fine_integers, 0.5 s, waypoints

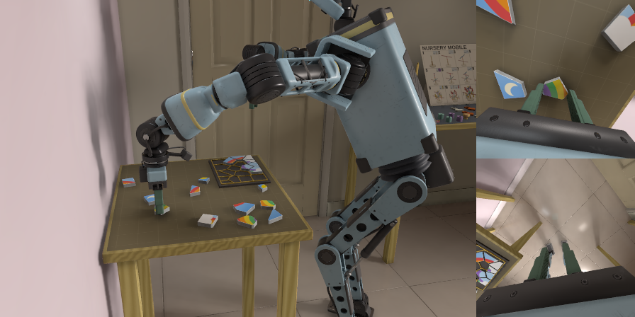R 477 -88 151, 0 1 -100, 0 -100 -1, 27. L 475 630 28, 0 1 -100, -58 81 0, 47. Base. Camera -124 1465 542, 37 -86 -35, -92 -39 -1
47741,-8786,15096,-31350,-18,37,2750,47511,63012,2782,-9596,29871,66,4700,0,0,0

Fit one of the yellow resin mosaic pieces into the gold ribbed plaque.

47729,-8796,15101,-31349,-18,34,2750,46171,55432,5174,-1161,31409,24,4218,-7,17,0
